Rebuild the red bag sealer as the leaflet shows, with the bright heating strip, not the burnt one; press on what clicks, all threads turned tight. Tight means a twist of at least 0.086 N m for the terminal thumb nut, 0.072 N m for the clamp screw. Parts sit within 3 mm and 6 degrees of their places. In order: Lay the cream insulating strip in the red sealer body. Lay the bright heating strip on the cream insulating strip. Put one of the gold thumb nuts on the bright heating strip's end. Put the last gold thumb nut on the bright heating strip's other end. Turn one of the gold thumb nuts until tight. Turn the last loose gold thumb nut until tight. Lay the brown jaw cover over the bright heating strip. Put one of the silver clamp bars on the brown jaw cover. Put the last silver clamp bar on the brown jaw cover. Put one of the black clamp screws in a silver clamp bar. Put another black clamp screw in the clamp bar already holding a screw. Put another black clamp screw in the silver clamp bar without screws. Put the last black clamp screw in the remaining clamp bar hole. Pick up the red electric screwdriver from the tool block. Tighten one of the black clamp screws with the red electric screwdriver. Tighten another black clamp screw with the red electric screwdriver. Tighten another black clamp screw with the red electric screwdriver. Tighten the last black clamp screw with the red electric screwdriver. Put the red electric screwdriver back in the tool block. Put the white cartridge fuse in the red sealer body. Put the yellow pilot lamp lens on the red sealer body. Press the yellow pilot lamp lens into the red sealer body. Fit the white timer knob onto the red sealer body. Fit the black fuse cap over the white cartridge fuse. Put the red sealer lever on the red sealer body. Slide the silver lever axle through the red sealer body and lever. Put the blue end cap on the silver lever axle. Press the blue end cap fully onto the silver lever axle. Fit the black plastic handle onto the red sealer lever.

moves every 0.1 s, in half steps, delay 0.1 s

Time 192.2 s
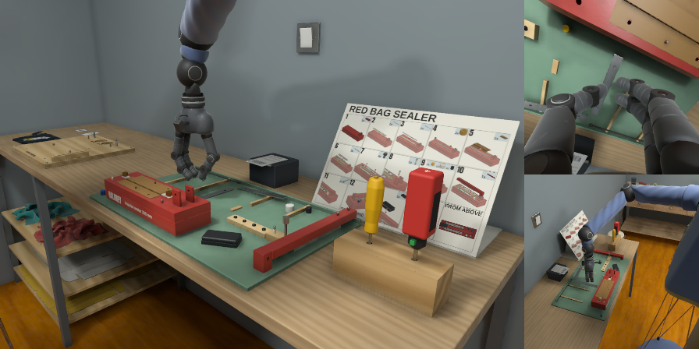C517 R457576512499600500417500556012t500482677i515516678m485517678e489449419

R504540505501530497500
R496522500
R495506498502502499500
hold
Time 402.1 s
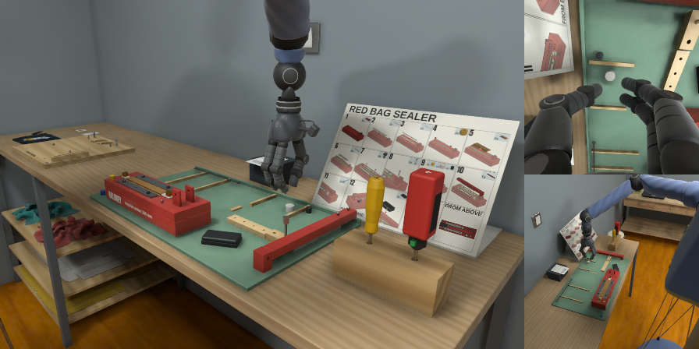C517 R515576490500600500429500429030t500473677i515525678m485525678e498434398

R496522500502502499500
hold
hold
hold
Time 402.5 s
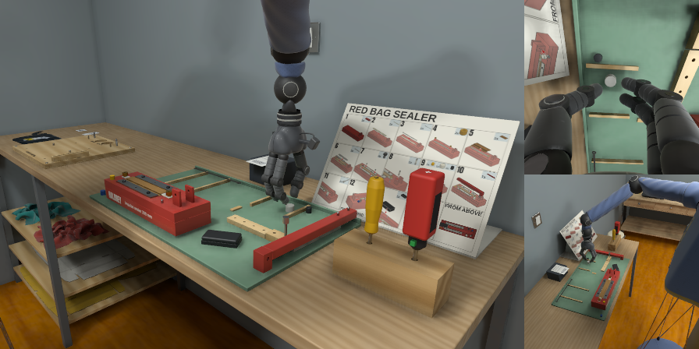C517 R515581490500600501428501430030t500473677i515525678m485525678e497436398

hold
hold
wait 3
R499506503
R502518504
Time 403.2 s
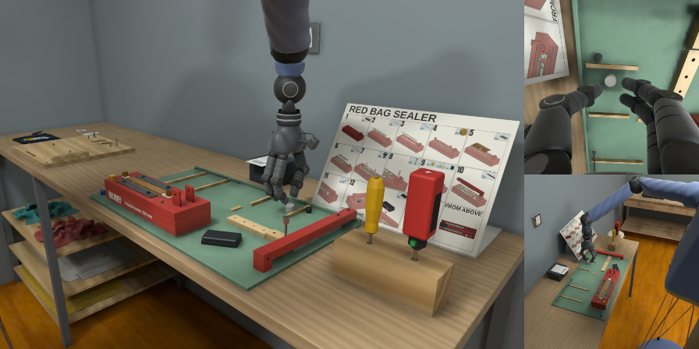C517 R515581490500600501428501430030t500473677i515525678m485525678e497437399

R500524504
R499520503
R498516501
R497510499
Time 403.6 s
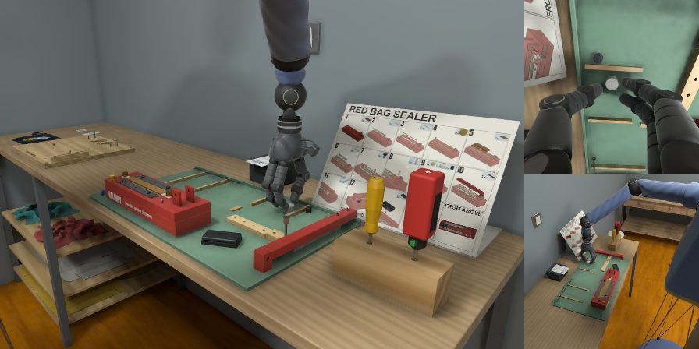C517 R516587491500600501428501430030t500473677i515525678m485525678e496441400

R497504499
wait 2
R497498499
R497500499
hold
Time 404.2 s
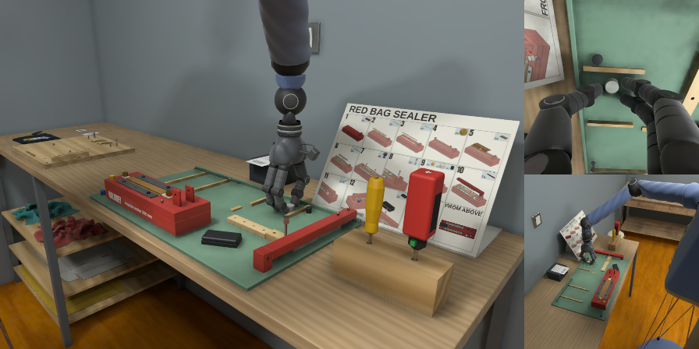C517 R516588491500600501429501430030t500473677i515525678m485525678e496441400

hold
R496496500
R496494500t500504500i500497500m500497500
R498494501t500505500i500496500m500496500
Rt500505500i500496500m500496500
Rt500505500i500496500m500496500
Rt500504500i500496500m500496500
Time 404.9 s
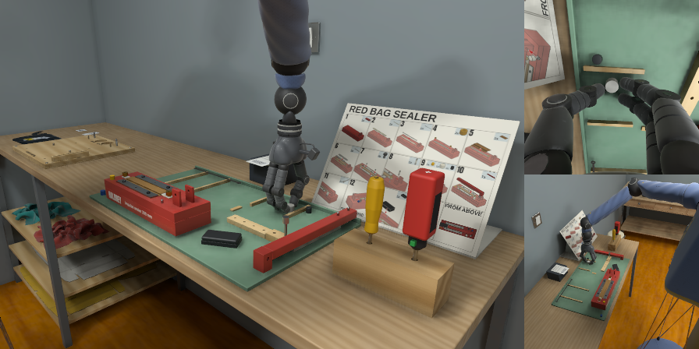C517 R516587491500600501428501430021t500478677i515522678m485522678e496441400

Rt500503500i500496500m500496500
Rt500502499i500499500m500499500
Rt500503499
Rt500504499i500497499m500499500
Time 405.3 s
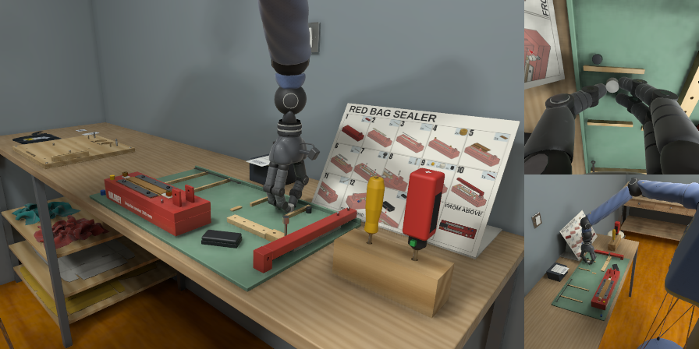C517 R516587491500600501428501430016t500481677i515520678m485518678e496441400

hold
hold
hold
R497488499t500502499
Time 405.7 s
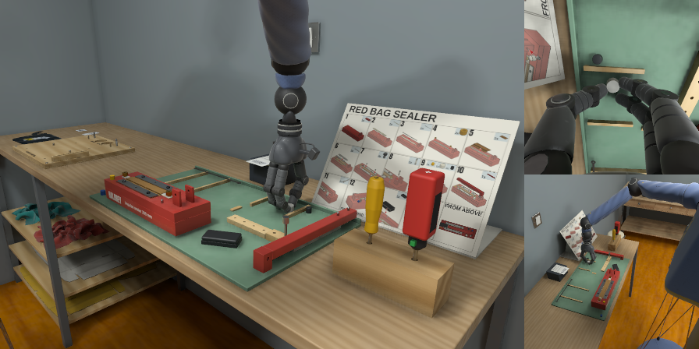C517 R516587491500600501428501430014t500482677i515520678m485517678e496441400

R497482499
R498478501
R496476502
R496458502
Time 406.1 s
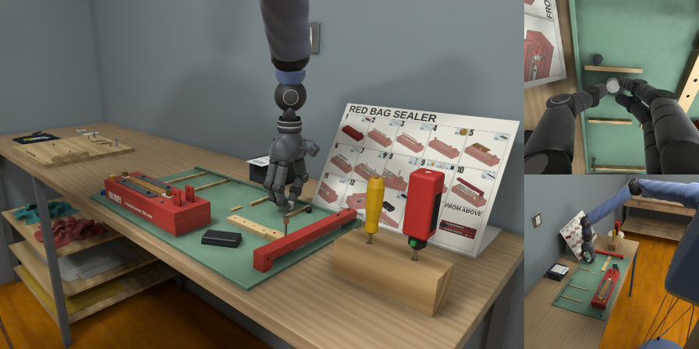C517 R516584491500600501428501430014t500482676i515520678m485517678e497439399

R496438502
R496416500500502500500
R484406498498504501500e506446484
R458414490498510501500e507450481
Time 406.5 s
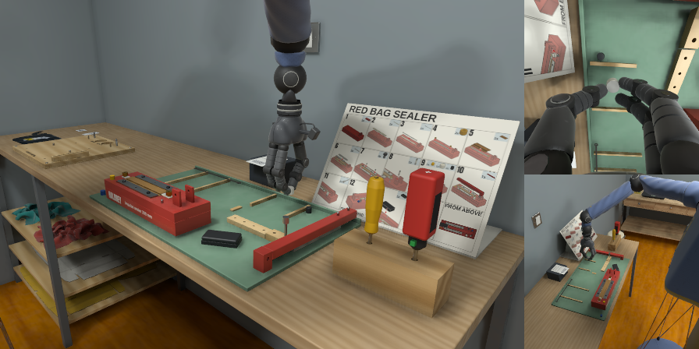C517 R515570491501600502428502431014t500482676i515520678m485517678e499428395

R426434483498514501500
R406460477498514501500
R395484473498514501500
R388498471498516501500
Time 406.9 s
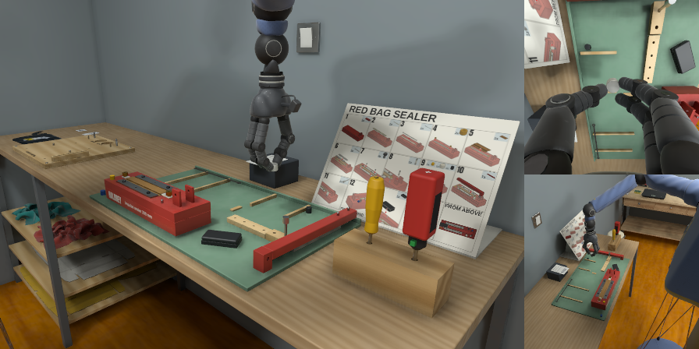C517 R499558486501600501421502438014t500482676i515520678m485517678e500424387

R389500473499516503500e502512484
R387498474499514503500e500512491
R389496473498514501500e500512496
R391498472498516501500e500514500
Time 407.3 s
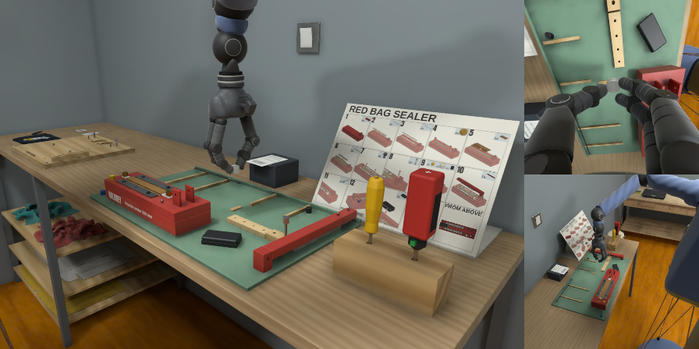C517 R476558480501600501415502448014t500482676i515520678m485517678e500426385

R388502471499516503500e499520503
R391498472499514503500e498518510
R394502473498514501500
R406514477498514501500
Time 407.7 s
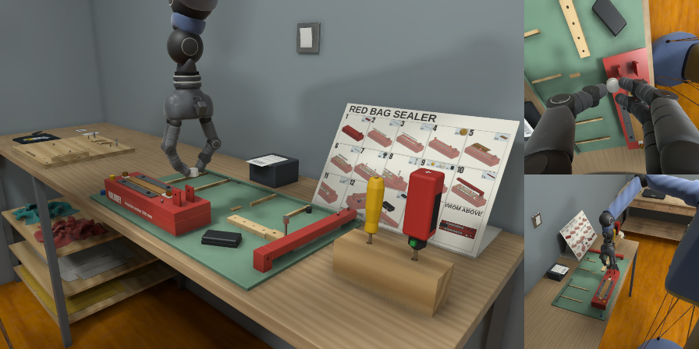C517 R452558473501600501409501458014t500482676i515520678m485517678e500430388

R426526481500512500500
R455536487500508500500
R483538497499504503500
R496524502
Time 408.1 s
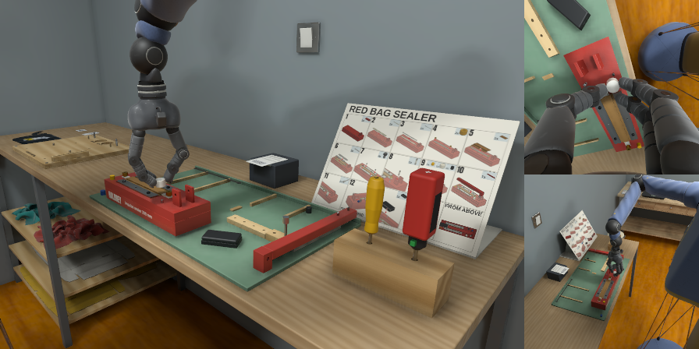C517 R439565470501600501406502465014t500482676i515520678m485517678e499437391

R497508499
hold
hold
hold
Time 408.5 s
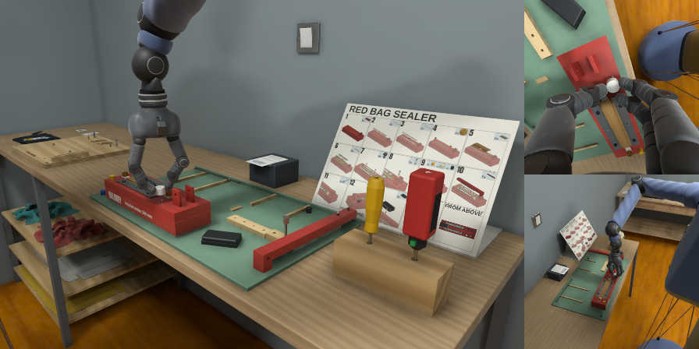C517 R439567470500600501406500465014t500482676i515520678m485517678e499438391

hold
hold
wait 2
R502504495
R506508489
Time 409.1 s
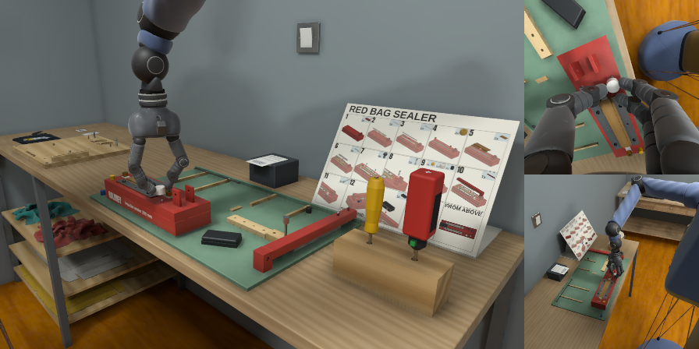C517 R440568469500600501406500465014t500482676i515520678m485517678e499439390

R504508489e500500489
R498506496
R496502502
hold
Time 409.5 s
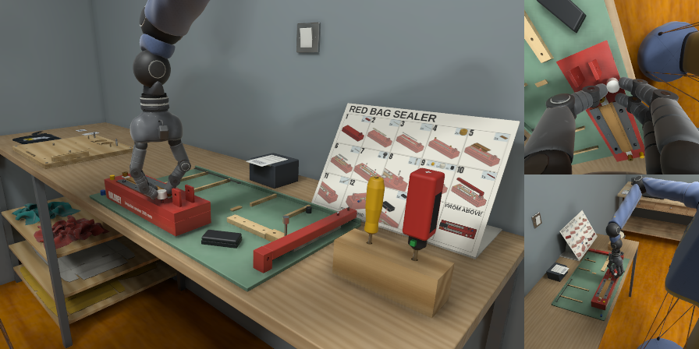C517 R441570468500600501406500465014t500482676i515520678m485517678e499439389

hold
hold
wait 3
R498500501
R497502499
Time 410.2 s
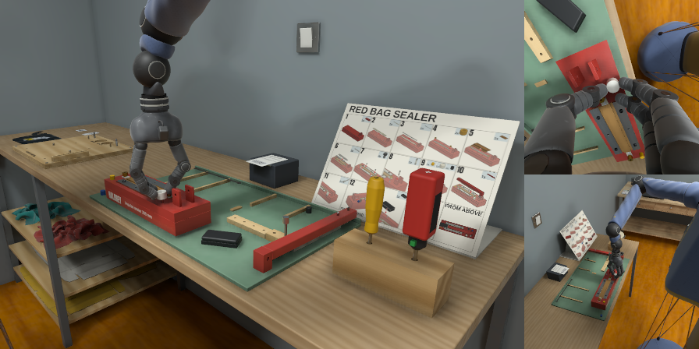C517 R441570468500600501406500465014t500482676i515520678m485517678e499439389

R497504499
R497504499
R496504502
R496506502
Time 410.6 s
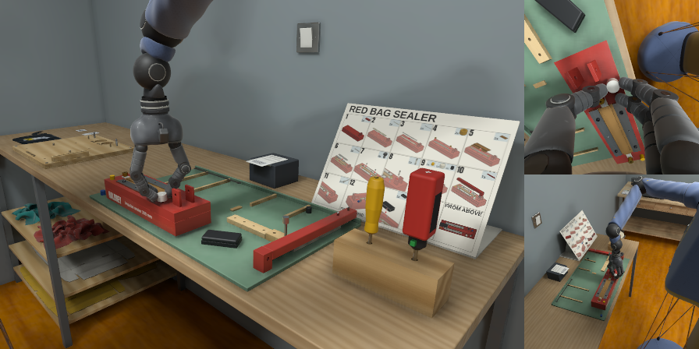C517 R441571468500600501406500465014t500482676i515520678m485517678e499440389

R498506501
R498504501501500497500
hold
hold
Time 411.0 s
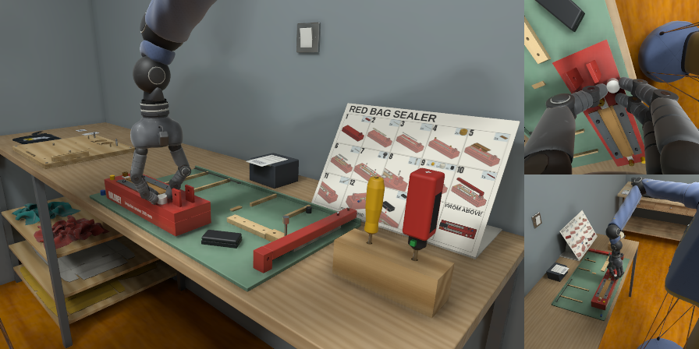C517 R441572468501600501406501465014t500482676i515520678m485517678e498441390

hold
R497500499t500506498i500491497m500496498
R497502499t500514494i500486494m500490496
R498506501t500521491i500480492m500485494
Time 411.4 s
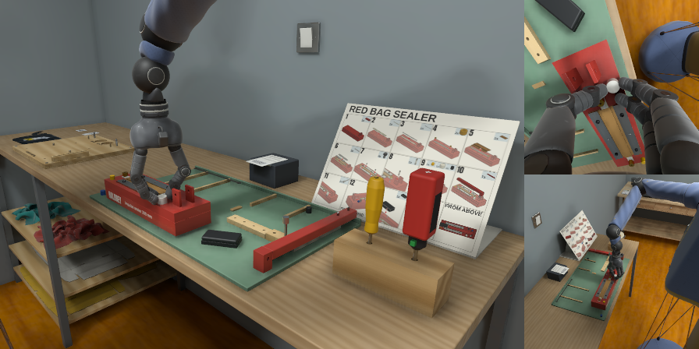C517 R441573468501600501406501465011t500483676i515520678m485514676e498441389

R496508502
R496510500i500479492
R496512500
R496516500i500479493
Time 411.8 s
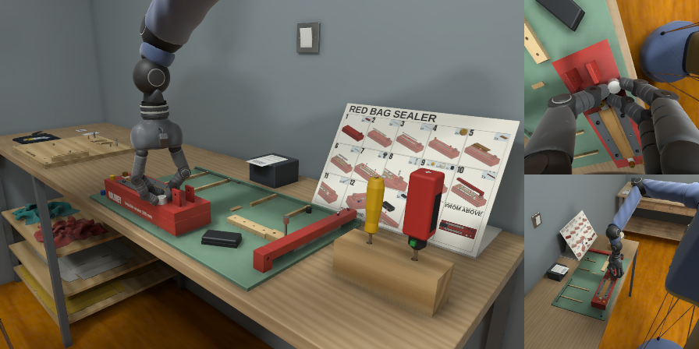C517 R441573468501600501406501465003t500485675i515521677m485502672e498442390

R495518498t500519491i500481494
R497518497
hold
R495518498
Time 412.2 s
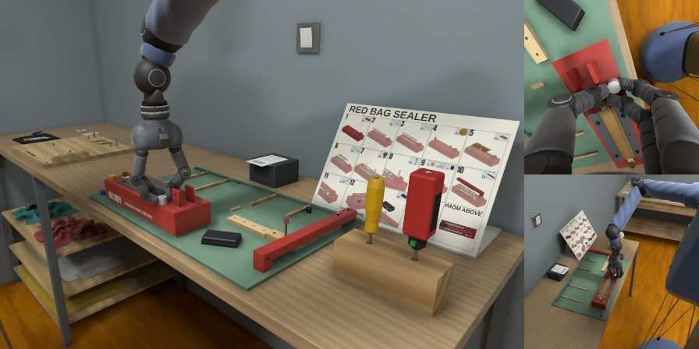C517 R441574468501600500406501465003t500486675i515521677m485502672e498442390

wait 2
R495504498t500514494i500484496m500504502
R495494498t500510496i500488497m500507503
R495492498t500507498i500490498m500509504
Rt500505498i500491498m500508503
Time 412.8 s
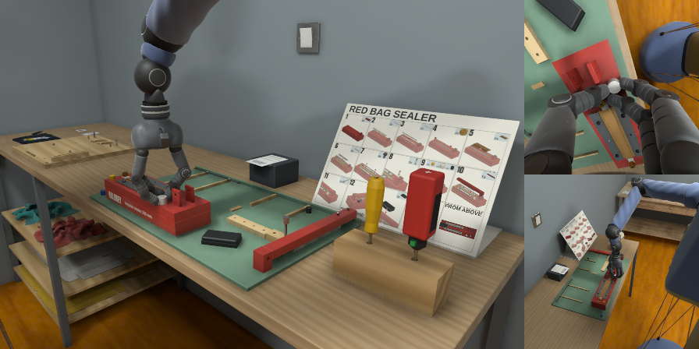C517 R441573468501600500406501465006t500485675i515521678m485506674e498442390

R495492498t500504498i500493498m500506502
R496492500500500500500t500504499i500494499m500504502
R496490500t500504498i500495499m500503501
Rt500504499i500496500m500503501
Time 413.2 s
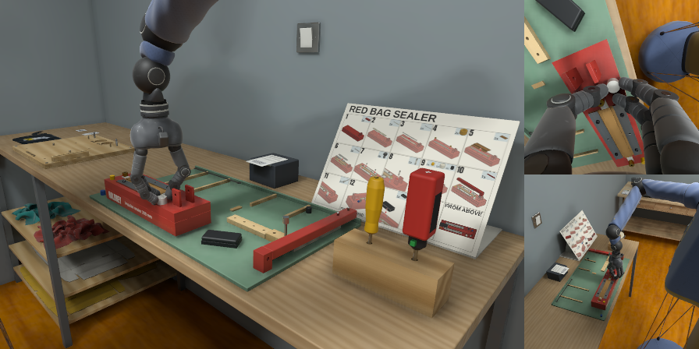C517 R441573468501600501406501465012t500483677i515520678m485513677e498441389

R497492499t500504498i500497499
hold
Rt500503499
Rm500501500
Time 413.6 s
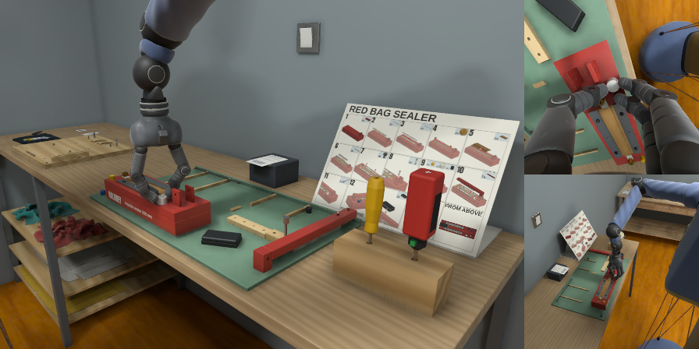C517 R441572468501600501406501465013t500482676i515520678m485516677e498441389

hold
Ri500498499
Rt500502499
Rt500501500i500499500
Rt500499500i500501500
Rt500498500i500502500m500502500
Rt500496500i500504500m500504500
Rt500495500i500505500m500505500
Rt500494500i500503500m500505501
Ri500501500m500504501
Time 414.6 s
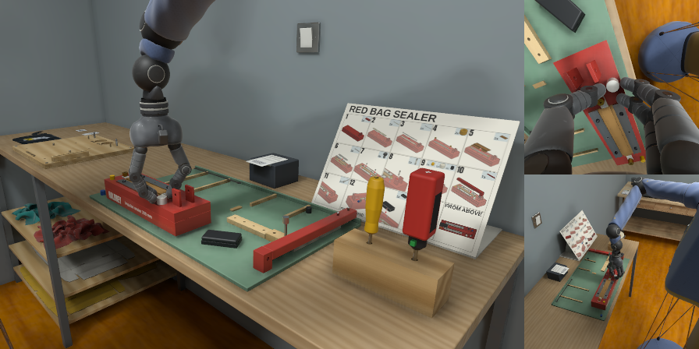C517 R441572468501600501406501465023t500477677i515525678m485521677e498441389

hold
Rm500502500
hold
R496492502m500501500
R496484502
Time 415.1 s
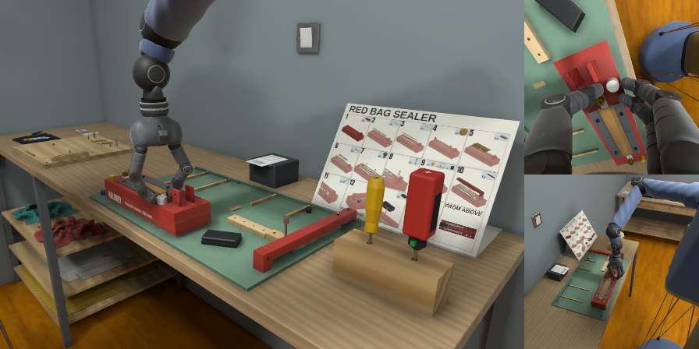C517 R441571468501600501406501465027t500474677i515525678m485524678e498441389

R498472501
R498466501
R498474501
hold
